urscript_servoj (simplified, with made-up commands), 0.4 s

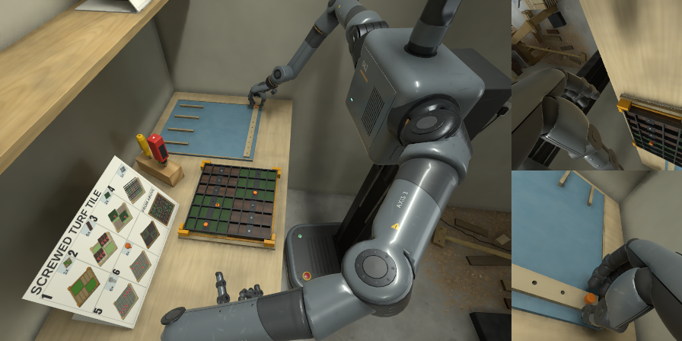R joints -8 95 -54 92 -37 -16 149, 389 -560 906, 6 -3 -100, 91 -42 7, 24, tips 17 26 124, 25 67 125, 6 67 125, -13 40 66. L joints 53 66 -70 55 136 -106 114, 486 367 1037, -3 -97 -24, 76 -18 63, 94, tips 17 8 123, 29 -101 125, 6 -103 125, -13 -40 67. Torso joints 826. Base. Camera 448 561 1726, -3 -63 -77, -100 5 0
right: servoj([-0.1459, 1.6621, -0.9411, 1.6069, -0.6461, -0.2784, 2.5979])
right: rq_move(190)
right: set_thumb([0.017, 0.026, 0.124])
right: set_index([0.025, 0.067, 0.125])
right: set_middle([0.006, 0.067, 0.125])
right: set_ring([-0.013, 0.040, 0.066])
left: servoj([0.9179, 1.1553, -1.2173, 0.9616, 2.3758, -1.8427, 1.9913])
left: rq_move(6)
left: set_thumb([0.017, 0.008, 0.123])
left: set_index([0.029, -0.101, 0.125])
left: set_middle([0.006, -0.103, 0.125])
left: set_ring([-0.013, -0.040, 0.067])
set_torso([0.826])
set_base([0.000, 0.000, 0.0000])

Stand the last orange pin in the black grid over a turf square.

right: servoj([-0.1303, 1.6124, -0.9468, 1.5631, -0.6472, -0.2724, 2.5719])
right: set_thumb([0.017, 0.027, 0.124])
right: set_middle([0.006, 0.068, 0.125])
left: servoj([0.9179, 1.1546, -1.2173, 0.9600, 2.3754, -1.8434, 1.9905])
left: rq_move(5)
left: set_ring([-0.013, -0.041, 0.067])
set_base([0.000, 0.000, -0.0003])
